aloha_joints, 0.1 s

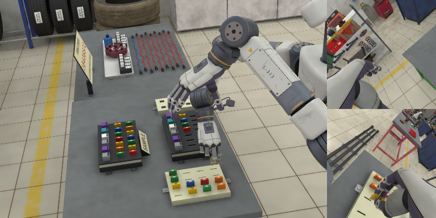R joints 84 45 -100 113 102 -47 -37, 424 -63 945, 0 0 -100, -11 99 0, 4, tips 15 36 124, 24 55 125, 6 56 125, -10 40 59, -21 39 54. L joints 129 58 -82 96 92 -100 39, 501 304 1366, 0 0 -100, -100 0 0, 96, tips 15 12 123, 21 -106 124, 4 -106 125, -13 -107 122, -28 -104 102. Torso joints 735. Base. Camera 563 1287 1922, 2 -87 -49, -100 2 -8
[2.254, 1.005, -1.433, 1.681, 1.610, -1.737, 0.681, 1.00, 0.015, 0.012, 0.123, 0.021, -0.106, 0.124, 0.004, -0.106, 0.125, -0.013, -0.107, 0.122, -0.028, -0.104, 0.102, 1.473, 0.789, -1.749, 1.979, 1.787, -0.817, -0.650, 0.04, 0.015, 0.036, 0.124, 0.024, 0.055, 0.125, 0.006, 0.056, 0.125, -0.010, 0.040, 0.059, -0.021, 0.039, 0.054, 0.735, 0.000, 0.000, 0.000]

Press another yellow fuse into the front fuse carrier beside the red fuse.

[2.252, 1.006, -1.434, 1.686, 1.609, -1.735, 0.685, 1.00, 0.015, 0.012, 0.123, 0.021, -0.106, 0.124, 0.004, -0.106, 0.125, -0.013, -0.107, 0.122, -0.028, -0.104, 0.102, 1.473, 0.908, -1.699, 1.944, 1.905, -0.911, -0.824, 0.00, 0.016, 0.049, 0.119, 0.022, 0.048, 0.122, 0.006, 0.050, 0.122, -0.010, 0.041, 0.057, -0.021, 0.040, 0.052, 0.737, 0.000, 0.000, 0.000]
